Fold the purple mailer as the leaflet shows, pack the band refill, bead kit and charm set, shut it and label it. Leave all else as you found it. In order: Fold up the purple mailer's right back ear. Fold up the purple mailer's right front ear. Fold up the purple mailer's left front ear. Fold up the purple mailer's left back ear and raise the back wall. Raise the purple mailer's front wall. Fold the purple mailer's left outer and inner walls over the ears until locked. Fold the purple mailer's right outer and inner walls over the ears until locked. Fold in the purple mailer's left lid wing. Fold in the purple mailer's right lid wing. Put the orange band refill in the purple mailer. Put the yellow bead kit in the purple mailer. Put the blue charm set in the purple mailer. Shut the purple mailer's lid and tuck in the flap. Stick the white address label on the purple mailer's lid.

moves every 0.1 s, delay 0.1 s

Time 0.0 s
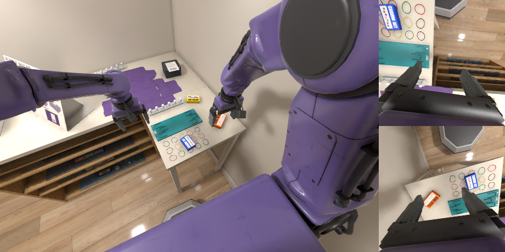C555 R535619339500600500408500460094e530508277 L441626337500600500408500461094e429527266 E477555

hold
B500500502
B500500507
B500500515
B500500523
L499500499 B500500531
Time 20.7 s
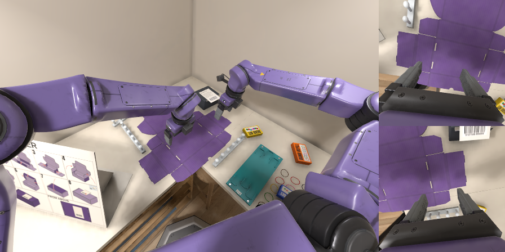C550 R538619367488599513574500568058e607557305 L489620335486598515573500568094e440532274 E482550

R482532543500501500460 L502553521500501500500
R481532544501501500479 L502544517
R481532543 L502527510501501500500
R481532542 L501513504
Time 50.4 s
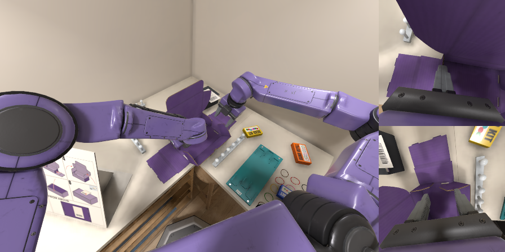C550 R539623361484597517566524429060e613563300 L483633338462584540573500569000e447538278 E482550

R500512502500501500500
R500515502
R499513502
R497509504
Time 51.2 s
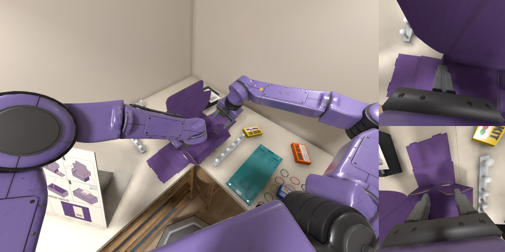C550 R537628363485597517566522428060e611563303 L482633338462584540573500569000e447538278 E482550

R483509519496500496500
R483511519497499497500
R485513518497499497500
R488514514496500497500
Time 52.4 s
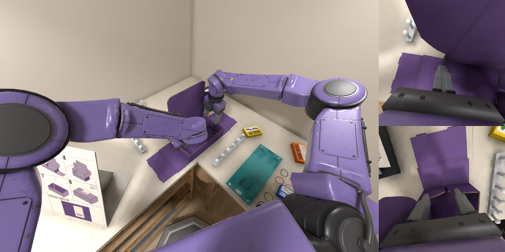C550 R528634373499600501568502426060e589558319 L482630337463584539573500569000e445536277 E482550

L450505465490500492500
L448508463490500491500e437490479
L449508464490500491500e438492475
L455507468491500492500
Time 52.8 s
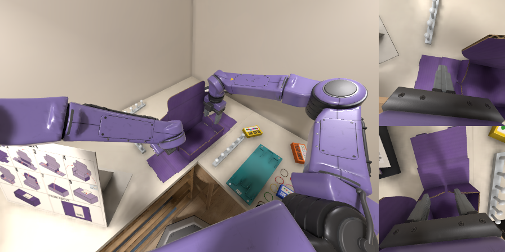C550 R528634373499600502568502426060e589558319 L468630325471590531573500568000e426531272 E482550

L464506475492500494500
L477504485
hold
hold
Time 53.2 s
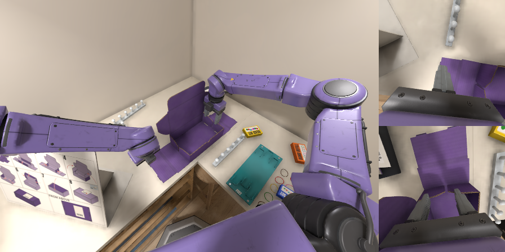C550 R529634373499600502567502426060e590558319 L455632315479595524573499568000e411531265 E482550

L500501502499500500500
hold
hold
hold
hold
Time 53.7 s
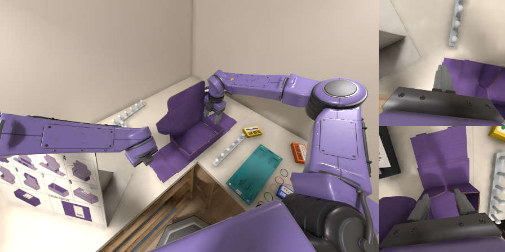C550 R528634373499600502567502426060e589558319 L454632314479595523573500568000e410531264 E482550

hold
L499502504
hold
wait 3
Le507493498
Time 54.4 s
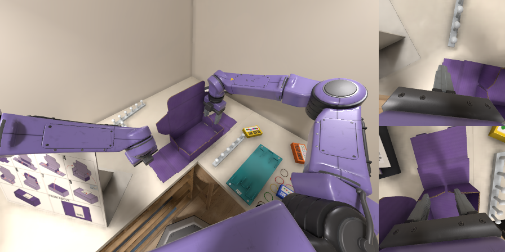C550 R528634373499600502567502426060e589558319 L454632315479595523573500568000e409531264 E482550

Le521482495
L501501502e535473491
Le544470488
Le547472487
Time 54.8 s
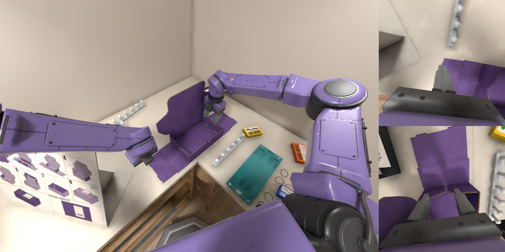C550 R528634373499600502567502426060e589558319 L454632315479595523573500568000e419524262 E482550

Le548475486
Le542481488
hold
hold
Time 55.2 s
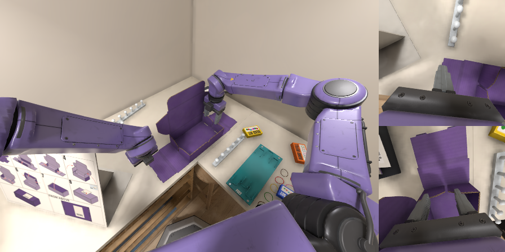C550 R528634373499600502567502426060e589558319 L454632315479595523573500568000e430518259 E482550

hold
hold
L497514502498501499500
L495527502497502497500
L492538501495502496500e496518522
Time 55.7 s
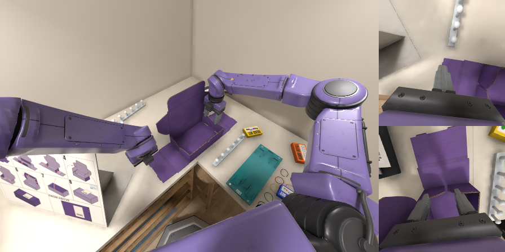C550 R528634373499600502567502426060e589558319 L454633315479595523573500568000e433517259 E482550

L492539501495502496500
L495531501
L498522502498501498500
L500516502
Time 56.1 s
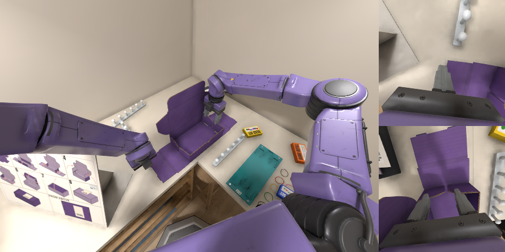C550 R528634373499600502567502426060e590558318 L451645314483597518575500566000e432523266 E482550

L501514503
L502510504
L504506505
L505504507
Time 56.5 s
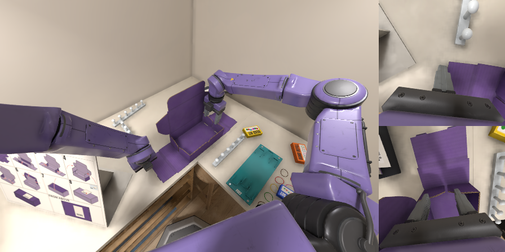C550 R528634373499600502567502426060e589558319 L451649314484597518575500566000e432526269 E482550

L507503508
L507497508
L507490508501500500500
R501511500 L506482508504500502500
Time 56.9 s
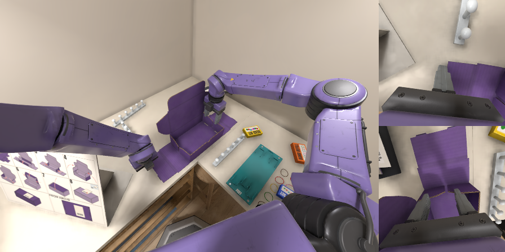C550 R529634373499600502567502426060e590558319 L452649315484597517575501566000e433526270 E482550

L506478508507500504500
L509476509513500505500
L512476511517500505500
L516476514521500504500e540481477
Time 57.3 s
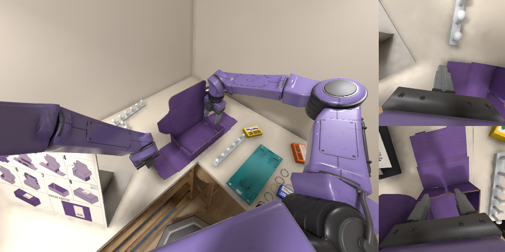C550 R529634373500600502567502426060e590558319 L454642317479595525575499566000e440520263 E482550

L518479516521499502500e535487480
L516486514516499500500e522493487
Le513497493
hold
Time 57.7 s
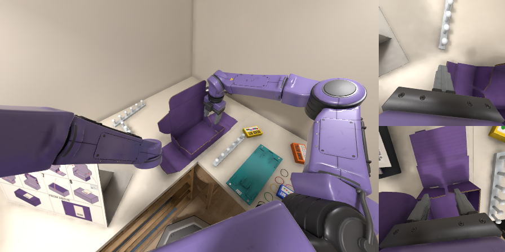C550 R528634373500600502567502426060e589558319 L458635320475587543574489566000e448517259 E482550

hold
hold
hold
hold
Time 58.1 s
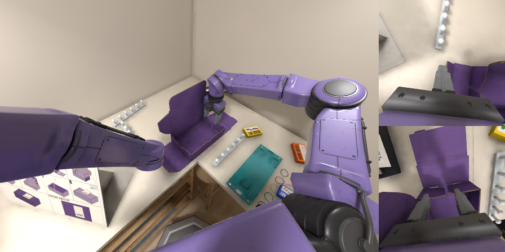C550 R528634373499600502567502426060e589558319 L459635321476586545574486566000e450517258 E482550

L501501503507500499540e509499497
L502502502513499498500e513500496
L502502501513499497500
L503503502509499497500
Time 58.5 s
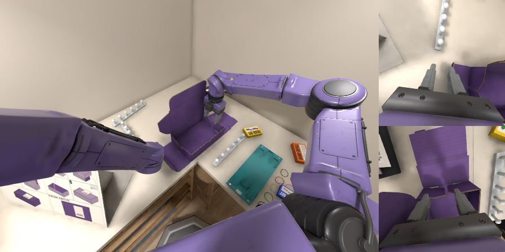C550 R528634373499600502567502426060e589558319 L459635321476582552573480565040e453517257 E482550

L508503508507500496500e495504508
L512507512507500494500e487509517
L512512512506500495500e482514523
L508519508e481518526
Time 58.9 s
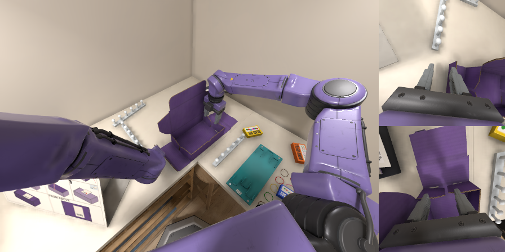C550 R528634373499600502567502426060e589558319 L460636322479578559572472563040e451518259 E482550

L502523503500500500500e483520525
L499524500498500502500e485520523
R502509500 L498517500e486515516
R502507500 L500508502500500500500e485509510
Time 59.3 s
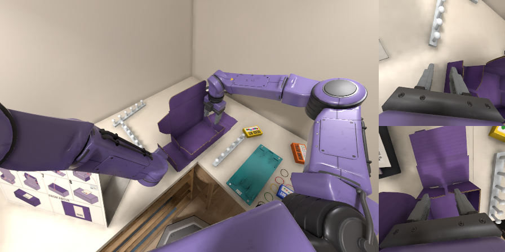C550 R528634373499600502567502426060e589558319 L462642323480577561571469563040e445524267 E482550

L503495505503500497500e478503504
L506487507505500493500e470501501
L511480511508500490500e464502500
L515479514510500489500e463505501
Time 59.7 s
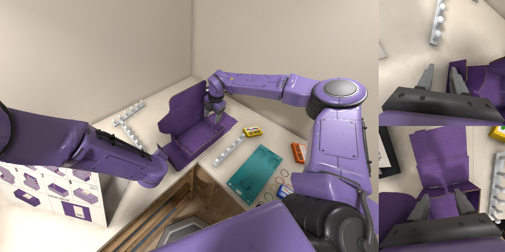C550 R528634373499600501568501426060e589558318 L463641323483576563570465562040e436526269 E482550

L520479518508500491500e471508502
L523480521e480510504
R502509499 L526484524e491511508
R502511500 L528488525
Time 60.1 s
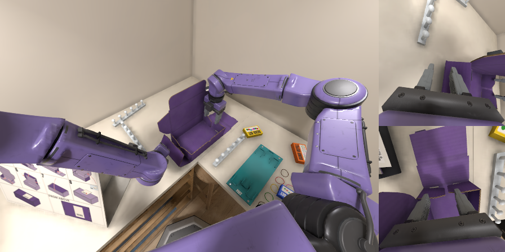C550 R529633373499600501568501426060e590558318 L469634329490572569566453559040e428528270 E482550

L526494524498501501500
L523498521497501504500
L520499519492501509500
L519499519488500514500
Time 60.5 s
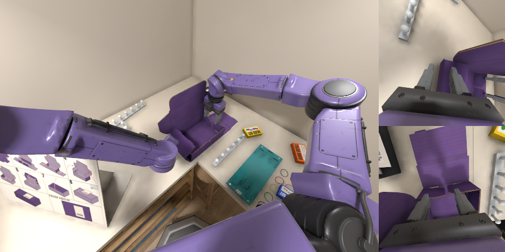C550 R529634373499600502568502426060e589558319 L477631336488572568567455559040e433531273 E482550

L519499518485500517500
L518501517484500518500
L515505514483501518500
L511508510483501517500e528522512
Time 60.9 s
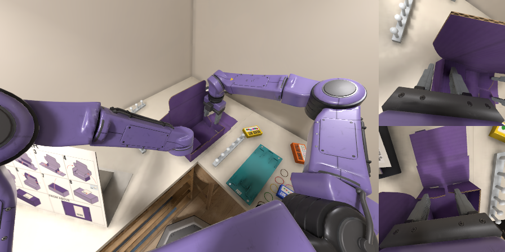C550 R528634373499600502568502426060e589558319 L482630341476578558572475564040e441533275 E482550

L507508506488501512500e518519510
L503507503493500507500
L501504501
hold
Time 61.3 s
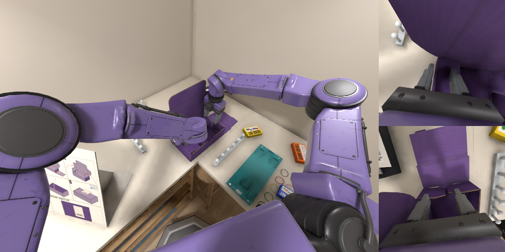C550 R528634373499600502568502426060e589558318 L484631343464581547575495566040e448538278 E482550

hold
hold
L503508503498500502500e501509505
L504514504497499503500e502518510
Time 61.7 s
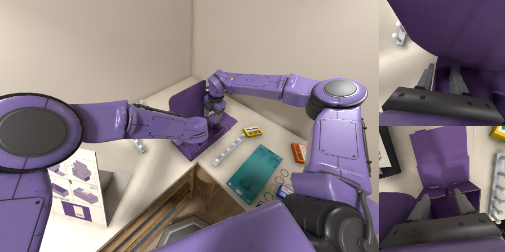C550 R528634373499600502568502426060e590558319 L484631343463581546575496566040e449538278 E482550

L503520503e498522512
L499522500e493522512
L494522497498500502500e489519510
L492522495497500502500e488519509
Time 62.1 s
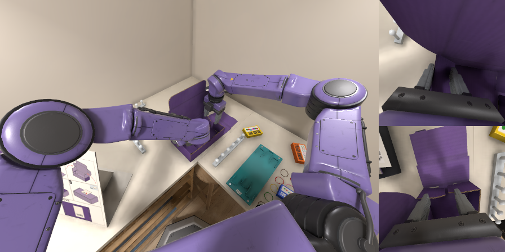C550 R528634373499600502568502426060e589558318 L485636343461581544574499567040e448544282 E482550

L493519496e490517508
L496515498e493514506
L499510500e496509504
L499507501
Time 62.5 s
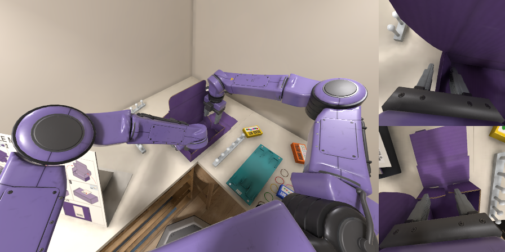C550 R528634373499600502568502426060e589558318 L483641342460581543574501567040e445550284 E482550

L499505501
hold
hold
L499503501499500501460
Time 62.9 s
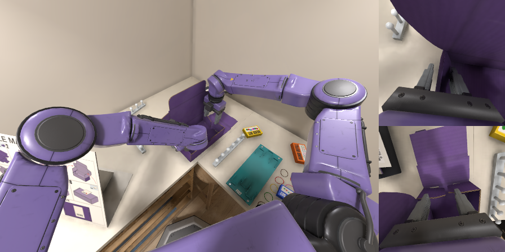C550 R528634373499600502568502426060e589558319 L483643342460581543574501567040e444551285 E482550

hold
hold
R501511499
hold
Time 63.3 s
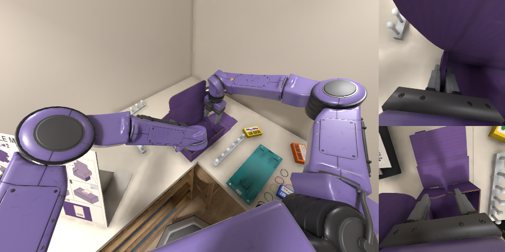C550 R529634373499600502567502426060e589558319 L483643341460581543574501567013e444551285 E482550

hold
hold
hold
hold
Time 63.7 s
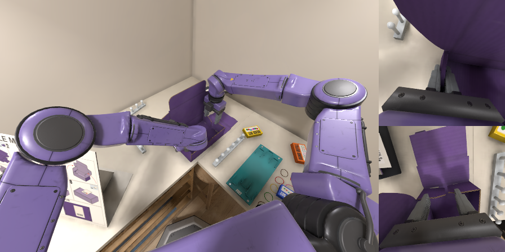C550 R529634373499600502567502426060e590558319 L483643341460581543574501567013e444551285 E482550

hold
L499505502499501501509
L497507501
L497511501499501501509
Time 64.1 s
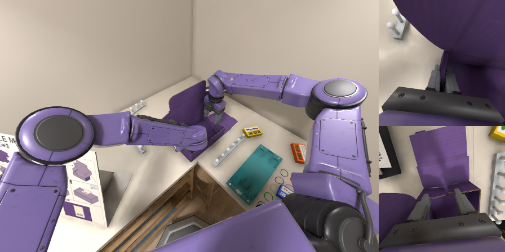C550 R529634373499600502567502426060e589558319 L483643341460581543574501567014e444551285 E482550

L497516501
L497519501499500501509
L497521501e501514504
Le502512503
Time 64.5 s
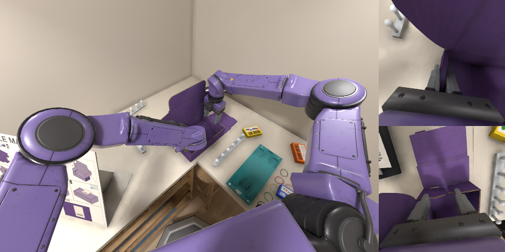C550 R528634374499600502567502426060e589558319 L483645341462583540574501567015e442553286 E482550

hold
L496514503
hold
hold
L496514503
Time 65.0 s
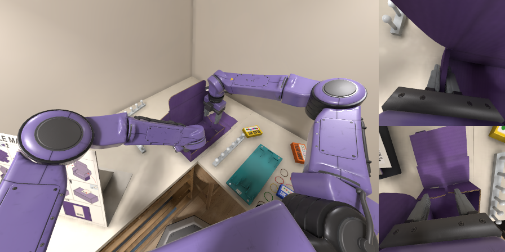C550 R528634374499600502567502426060e589558319 L483645341463584539574501567014e441554286 E482550

L496515503
hold
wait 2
L495505503504501506515
L495497503
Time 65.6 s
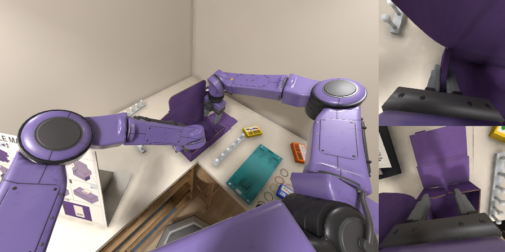C550 R528634374499600502567502426060e589558319 L483645341464585539574501567016e441555287 E482550

L495495503
hold
hold
hold
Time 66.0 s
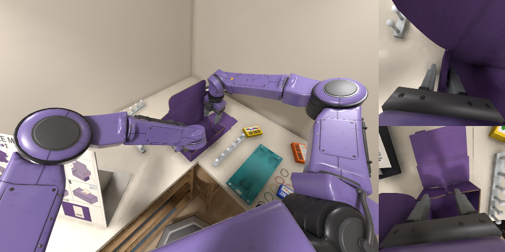C550 R528633373499600502567502426060e589558318 L483643340461583540574502567030e442553285 E482550

L499502503502501502500
hold
hold
L499503502501501501470
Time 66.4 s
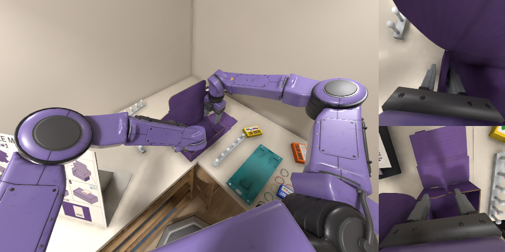C550 R528633373499600502567502426060e589558318 L483643341461582542574502567030e442552285 E482550

hold
hold
hold
L498503501500500502500
hold
